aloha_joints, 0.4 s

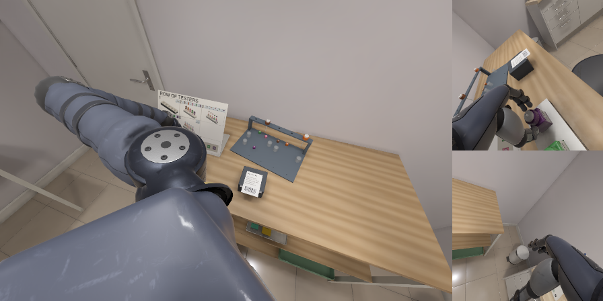R joints -52 82 100 121 95 -99 23, 351 -437 526, 0 0 -100, 100 0 0, 96, tips 15 -12 123, 21 106 124, 4 106 125, -13 107 122, -28 104 102. L joints 83 122 -128 95 -38 47 69, 153 552 113, -1 0 -100, -71 71 1, 38, tips 15 -20 124, 24 -73 126, 6 -73 125, -10 -40 66, -22 -40 59. Torso joints 859. Base. Head 63 51. Camera 85 68 725, 29 56 -77, 89 -46 0
[1.446, 2.131, -2.242, 1.657, -0.663, 0.823, 1.209, 0.39, 0.015, -0.020, 0.124, 0.024, -0.073, 0.126, 0.006, -0.073, 0.125, -0.010, -0.040, 0.066, -0.022, -0.040, 0.059, -0.905, 1.433, 1.737, 2.107, 1.665, -1.732, 0.407, 1.00, 0.015, -0.012, 0.123, 0.021, 0.106, 0.124, 0.004, 0.106, 0.125, -0.013, 0.107, 0.122, -0.028, 0.104, 0.102, 0.859, 0.000, 0.000, 0.000, 1.094, 0.886]

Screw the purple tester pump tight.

[1.360, 2.270, -2.295, 1.895, -0.526, 0.242, 1.600, 0.39, 0.015, -0.021, 0.124, 0.024, -0.074, 0.126, 0.006, -0.073, 0.125, -0.010, -0.040, 0.066, -0.021, -0.040, 0.059, -0.908, 1.432, 1.735, 2.111, 1.663, -1.727, 0.408, 1.00, 0.015, -0.012, 0.123, 0.021, 0.106, 0.124, 0.004, 0.106, 0.125, -0.013, 0.107, 0.122, -0.028, 0.104, 0.102, 0.860, 0.000, 0.000, 0.000, 1.092, 0.885]
